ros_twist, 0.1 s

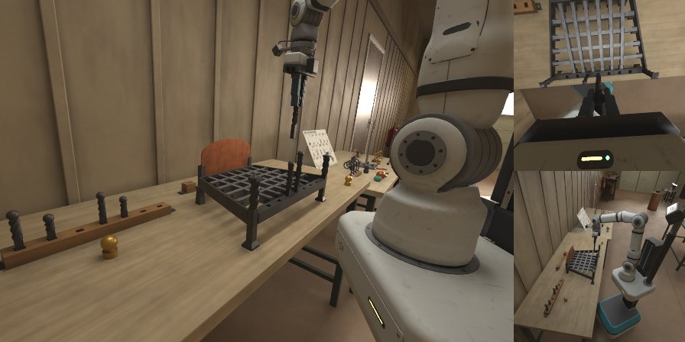R 251 -339 350, 0 0 -100, -57 -82 0, 18. Base. Camera 339 382 329, 2 -97 -26, -100 -4 7

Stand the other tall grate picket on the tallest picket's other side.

twist: {linear: {x: -0.095, y: -0.026, z: -0.201}, angular: {x: 0.00, y: 0.00, z: 0.00}}
gripper: {position: 0.000}
cmd_vel: {linear: {x: 0.000, y: 0.000}, angular: {z: 0.00}}
